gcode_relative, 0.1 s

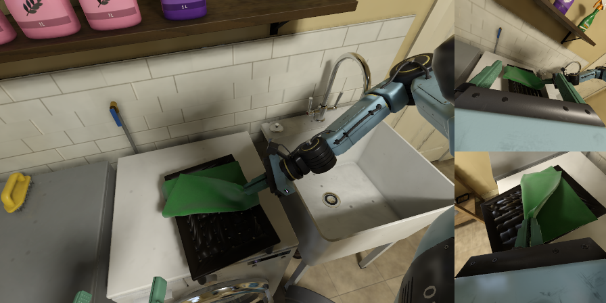R 403 -211 1042, 66 45 -60, 57 -82 1, 5. L 418 151 1258, 54 -83 -12, -79 -55 28, 110. Camera 246 125 1611, 37 -56 -74, -86 -51 -5

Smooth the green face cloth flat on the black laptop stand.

T1 G91 G1 X-9.0 Y8.6 Z-9.8 A0.1 B-0.2 C0.4 S0.0
